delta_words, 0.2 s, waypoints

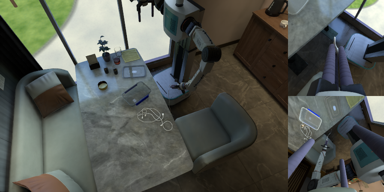R -36 786 1252, 0 100 0, -51 0 86, 116. L 218 1413 1020, -62 65 44, 36 -26 90, 12. Camera 2218, -4 84 54, 100 5 0

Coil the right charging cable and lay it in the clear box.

R right 0 tipaway 0 L right 5 up 28 near 1 tipaway 14 ccw 12 tipright 7 close 4
